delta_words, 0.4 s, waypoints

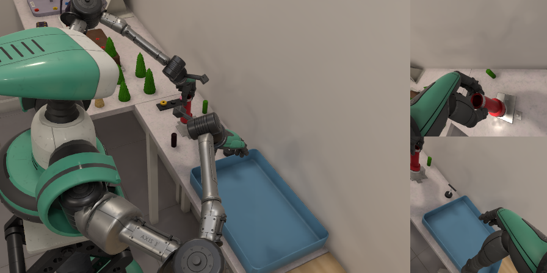R 99 792 789, 0 100 0, 68 0 74, 96, tips 15 -12 123, 21 106 124, 4 106 125, -13 107 122, -28 104 102. L -6 906 1213, -1 100 0, -33 -1 -94, 23, tips 16 -27 124, 24 -65 125, 6 -65 124, -10 -40 58, -21 -40 53. Base. Camera 1057, 5 67 74, 100 -7 0

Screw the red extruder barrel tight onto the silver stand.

R right 0 tipaway 0 L down 2 near 2 tipnear 1 cw 48 tipright 1 close 15t500476492i498512496m500508497r500498498l500500499 B500500500
